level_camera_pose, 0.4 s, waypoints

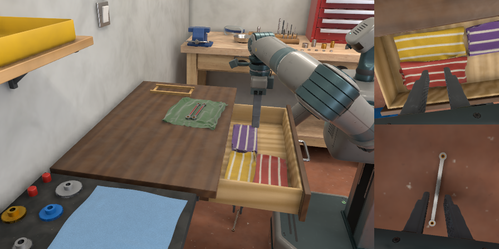R 306 1263 1388, -4 99 -12, -95 0 31, 30. L 236 451 932, 3 100 -2, 22 2 98, 30. Base. Camera 1333, 0 45 89, 100 -1 0
R576816597496599488405500531030 L559613483503600498522502598030 B500500500

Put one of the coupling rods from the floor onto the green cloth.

R575829595497600491405500532027
